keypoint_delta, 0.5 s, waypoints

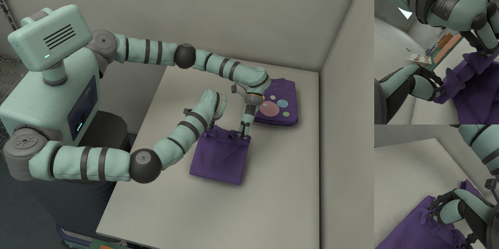R 81 913 701, -7 97 -22, 27 23 93, 0, tips 13 36 103, 24 44 104, 4 46 105. L 199 911 668, -8 95 -30, 24 31 92, 0, tips 14 -34 103, 21 -46 105, 3 -47 105. Base. Camera 1018, 0 79 62, 100 0 0

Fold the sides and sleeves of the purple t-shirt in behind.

R509542532498495489498498488t503524488i493488494m500491496 L509544532498497489498496490t502475487i495516492m502509496 B500500500
